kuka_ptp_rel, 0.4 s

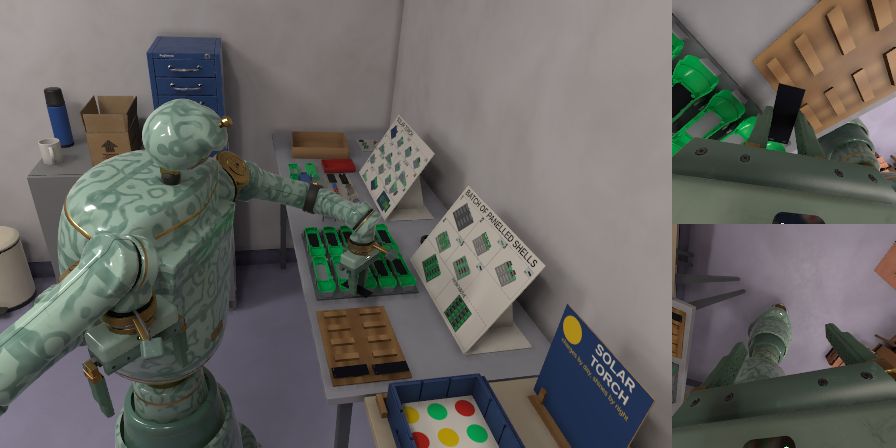R joints 117 93 -61 139 -127 164 -173, 237 -364 317, 1 1 -100, -43 -90 -1, 110. L joints 55 49 -47 116 118 -136 79, 439 256 82, 1 -1 -100, -41 -91 1, 31. Torso joints 295. Base. Camera 601 -789 895, -19 84 -51, 97 25 6

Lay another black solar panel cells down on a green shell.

R: PTP_REL {A1 -0.05, A2 0.10, A3 -0.08, A4 0.01, A5 0.11, A6 -0.23, A7 0.08}
L: PTP_REL {A1 -16.48, A2 9.11, A3 21.04, A4 -3.33, A5 -0.50, A6 0.74, A7 -45.65}
L: GRIP(25.2)
